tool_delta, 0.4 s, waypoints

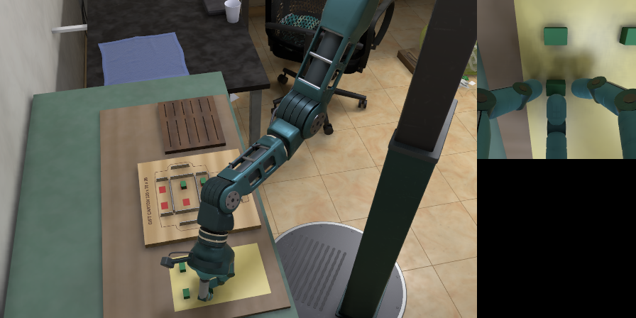R -61 985 572, -1 100 0, 31 0 95, 20, tips 0 -25 153, 23 13 153, 3 -2 142. Base. Camera 1016, 0 71 70, 100 0 0

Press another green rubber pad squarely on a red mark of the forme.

R500500504500500500497t500504500i496498500m500500500 B500500500
